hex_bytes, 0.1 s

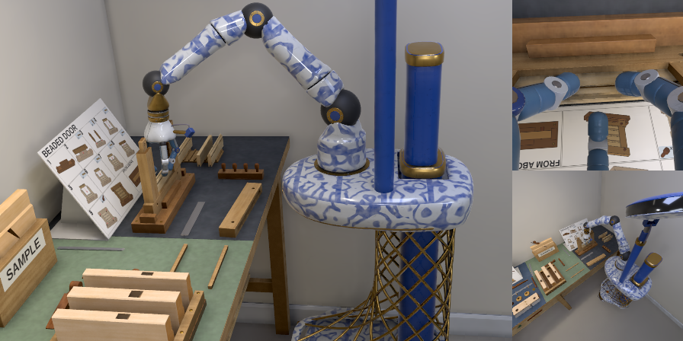R -332 784 1698, -6 100 -5, -66 -8 -74, 34, tips 0 -25 147, 22 12 147, -21 13 147. Base. Camera 908, -3 43 90, 100 8 0

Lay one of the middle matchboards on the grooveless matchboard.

8967477A6810812803C32800800800800800800800800800800800800
